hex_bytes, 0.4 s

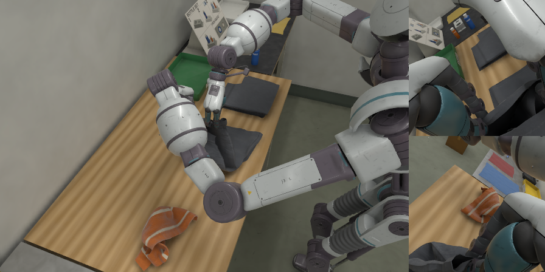R 38 906 1000, -1 100 0, -36 0 -93, 0, tips 21 44 153, 31 61 155, 5 61 154. L -79 904 1047, 0 100 0, -36 0 -93, 0, tips 24 -49 153, 33 -66 155, 7 -63 152. Base. Camera 1136, 0 70 71, 100 0 0

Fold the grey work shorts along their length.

8046BE75A800800800FFF8008008008008008008008008007FF6C2763800800800FFF800800800800800800800800800800800800
